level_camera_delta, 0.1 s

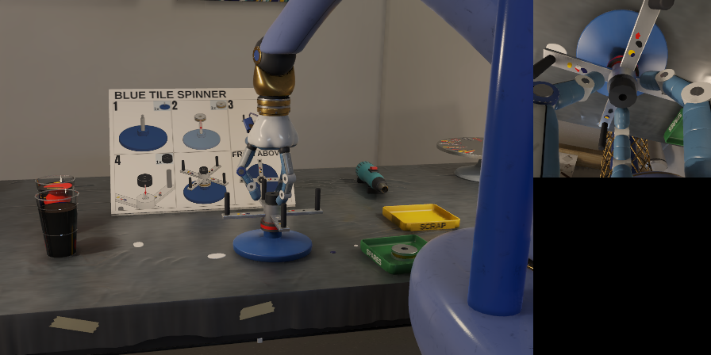R 13 287 1025, 0 100 1, 100 0 1, 42, tips 0 -29 146, 25 14 146, -26 15 146. Base. Camera 395, 0 24 97, 100 -1 0

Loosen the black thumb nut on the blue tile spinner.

R501499499500543500501t500500500i500500500m500500500 B500500500
